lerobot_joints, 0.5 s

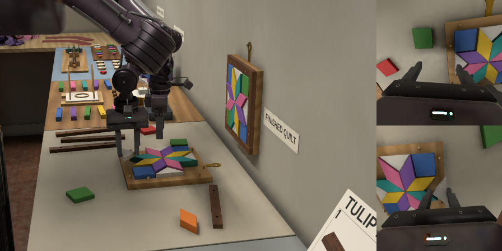R joints 52 16 -99 97 -74 -38 76, 284 -5 66, 0 0 -100, -100 -3 0, 37. L joints 65 35 -103 94 -63 -22 -47, 400 141 72, 0 0 -100, -21 -98 0, 88. Torso joints 890. Base. Camera 151 -1359 600, 21 92 -32, 98 -22 1
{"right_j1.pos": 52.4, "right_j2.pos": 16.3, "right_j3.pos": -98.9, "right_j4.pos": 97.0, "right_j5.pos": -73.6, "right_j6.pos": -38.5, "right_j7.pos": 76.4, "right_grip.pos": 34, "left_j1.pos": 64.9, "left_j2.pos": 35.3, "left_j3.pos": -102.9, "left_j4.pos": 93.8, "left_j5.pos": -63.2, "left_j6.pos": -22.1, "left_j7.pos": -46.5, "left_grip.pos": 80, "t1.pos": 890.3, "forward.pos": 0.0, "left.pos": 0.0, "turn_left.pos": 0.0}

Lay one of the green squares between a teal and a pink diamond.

{"right_j1.pos": 52.0, "right_j2.pos": 15.5, "right_j3.pos": -98.9, "right_j4.pos": 95.7, "right_j5.pos": -73.3, "right_j6.pos": -38.6, "right_j7.pos": 76.9, "right_grip.pos": 29, "left_j1.pos": 69.2, "left_j2.pos": 35.4, "left_j3.pos": -106.5, "left_j4.pos": 87.3, "left_j5.pos": -60.3, "left_j6.pos": -15.5, "left_j7.pos": -73.6, "left_grip.pos": 82, "t1.pos": 890.6, "forward.pos": -0.2, "left.pos": 0.0, "turn_left.pos": 0.0}
